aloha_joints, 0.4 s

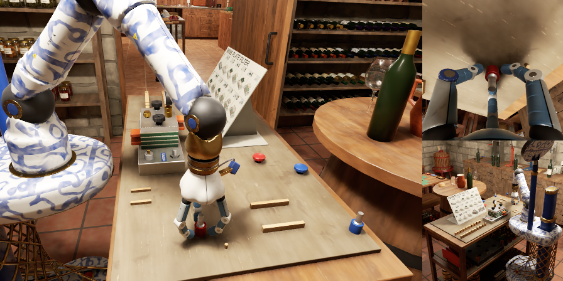R joints 24 35 -20 100 15 48 40, 430 -296 32, -1 0 -100, -1 -100 0, 37, tips 0 -27 146, 22 13 146, -23 13 145. Torso joints 483. Base. Camera 324 -760 479, 22 86 -45, 97 -23 4
[0.413, 0.617, -0.345, 1.749, 0.264, 0.830, 0.704, 0.26, 0.000, -0.027, 0.146, 0.022, 0.013, 0.146, -0.023, 0.013, 0.145, 0.483, 0.000, 0.000, 0.000]

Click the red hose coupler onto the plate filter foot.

[0.415, 0.622, -0.343, 1.753, 0.267, 0.820, 0.702, 0.30, 0.000, -0.027, 0.147, 0.024, 0.014, 0.146, -0.024, 0.014, 0.146, 0.483, 0.000, 0.000, 0.000]
